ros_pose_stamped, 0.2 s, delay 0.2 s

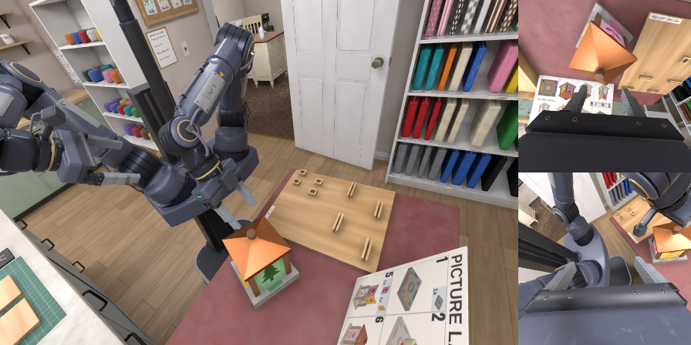R 256 -240 402, -10 74 -66, 94 -15 -31, 110. L 478 -108 252, 43 14 -89, -30 95 0, 64. Base. Camera 815 -277 663, -63 45 -63, 69 70 -18
right_pose: {position: {x: 0.2555, y: -0.2402, z: 0.4017}, orientation: {x: -0.733, y: -0.541, z: -0.198, w: 0.361}}
right_gripper: {position: 0.1100}
left_pose: {position: {x: 0.4781, y: -0.1082, z: 0.2518}, orientation: {x: -0.149, y: 0.962, z: 0.035, w: 0.228}}
left_gripper: {position: 0.0639}
base: {forward: 0.0000, left: 0.0000, turn_left: 0.000}

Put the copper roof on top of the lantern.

right_pose: {position: {x: 0.2555, y: -0.2403, z: 0.4017}, orientation: {x: -0.733, y: -0.542, z: -0.198, w: 0.360}}
left_pose: {position: {x: 0.4465, y: -0.0798, z: 0.2939}, orientation: {x: -0.152, y: 0.961, z: 0.036, w: 0.228}}
left_gripper: {position: 0.0769}
